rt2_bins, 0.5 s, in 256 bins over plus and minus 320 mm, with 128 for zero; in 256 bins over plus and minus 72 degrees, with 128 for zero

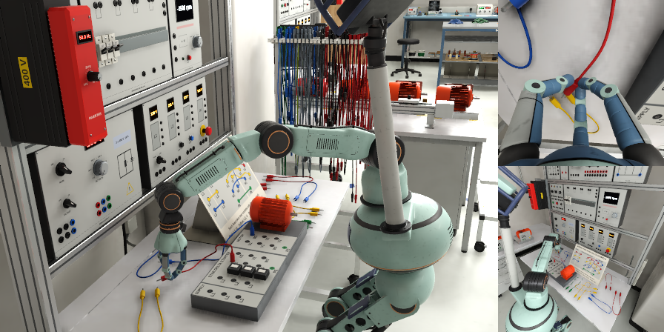R 505 453 39, 3 5 -100, -90 43 -1, 5, tips 0 -21 146, 5 0 147, -6 3 147. Base. Camera -184 1585 881, 33 -87 -36, -94 -34 -3

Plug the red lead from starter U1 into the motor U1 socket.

0 128 128 134 129 128 127 241 128 128 128 127 128 128 129 128 127 128 128 128
